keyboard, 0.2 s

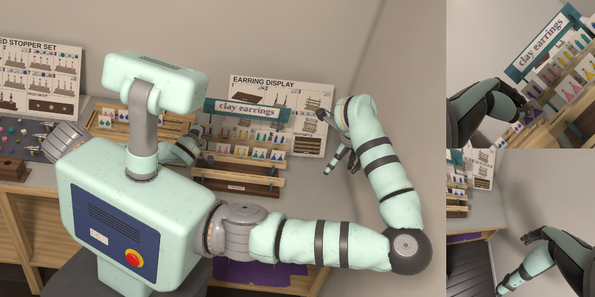R 368 667 731, -23 96 -13, 83 26 50, 81, tips 13 -10 103, 18 89 104, 3 90 105. L 17 896 1072, 9 85 53, -11 53 -84, 0, tips 13 -34 104, 18 -44 105, 4 -44 105. Base. Camera 1089, 7 65 76, 99 -11 0

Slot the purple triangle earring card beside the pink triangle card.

L> d22 f14 s3 i1 j1
